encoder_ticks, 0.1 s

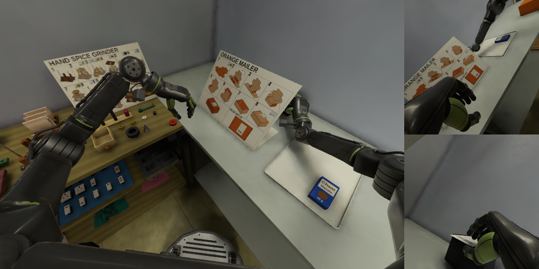R joints 70 42 -102 56 117 40 -5, 745 -351 903, 86 16 -48, 50 -23 83, 20, tips 15 29 124, 21 65 125, 4 64 125, -12 63 122, -28 67 109. L joints 62 38 -44 93 91 -79 -30, 512 118 981, 3 -13 -99, -27 95 -14, 24, tips 15 -27 124, 21 -66 126, 4 -66 125, -13 -67 121, -28 -69 109. Torso joints 382. Base. Head 6 49. Camera 102 7 1348, 66 7 -75, 10 -99 0
2843,2529,885,2686,3375,2500,1990,20,15,29,124,21,65,125,4,64,125,-12,63,122,-28,67,109,2757,2481,1552,3103,3085,1150,1703,24,15,-27,124,21,-66,126,4,-66,125,-13,-67,121,-28,-69,109,382,0,0,2048,2114,2601

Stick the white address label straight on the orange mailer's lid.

2843,2530,885,2687,3376,2501,1988,13,15,32,124,21,60,125,4,59,125,-12,57,122,-28,60,109,2757,2481,1552,3102,3085,1150,1703,25,15,-27,125,21,-67,126,4,-67,125,-13,-67,121,-28,-69,109,382,0,0,2048,2114,2601
